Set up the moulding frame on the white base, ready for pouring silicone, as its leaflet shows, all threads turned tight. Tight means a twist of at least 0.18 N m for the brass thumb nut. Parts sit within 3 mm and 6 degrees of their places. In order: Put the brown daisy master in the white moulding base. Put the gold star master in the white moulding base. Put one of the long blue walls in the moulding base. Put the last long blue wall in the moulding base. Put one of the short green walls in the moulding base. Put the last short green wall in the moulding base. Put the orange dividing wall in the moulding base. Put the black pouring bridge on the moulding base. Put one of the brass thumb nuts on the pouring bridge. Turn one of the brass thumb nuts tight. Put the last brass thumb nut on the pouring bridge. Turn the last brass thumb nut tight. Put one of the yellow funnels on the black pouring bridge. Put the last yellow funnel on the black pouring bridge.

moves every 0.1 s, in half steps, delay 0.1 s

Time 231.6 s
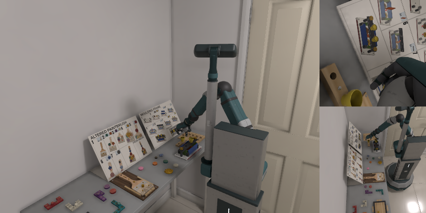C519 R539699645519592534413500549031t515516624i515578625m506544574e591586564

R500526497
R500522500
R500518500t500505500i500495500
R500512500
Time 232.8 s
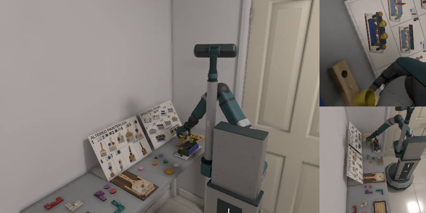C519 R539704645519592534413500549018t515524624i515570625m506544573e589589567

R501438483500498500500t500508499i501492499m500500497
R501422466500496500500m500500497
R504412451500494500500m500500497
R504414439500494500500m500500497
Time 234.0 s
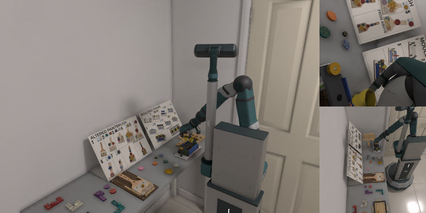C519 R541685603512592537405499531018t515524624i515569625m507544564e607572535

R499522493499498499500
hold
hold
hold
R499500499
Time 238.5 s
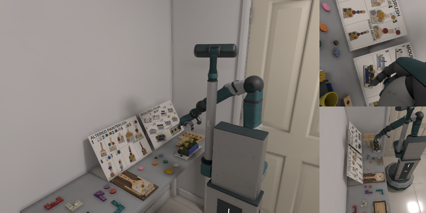C519 R541666602512592537405500530047t515505624i515589626m507543574e617571524

hold
hold
hold
hold
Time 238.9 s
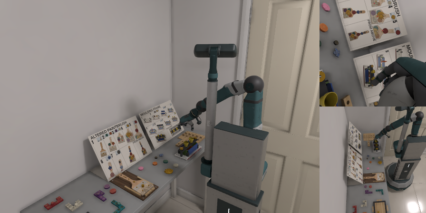C519 R541666602512592537405500530047t515505624i515589626m507543574e617571524

done
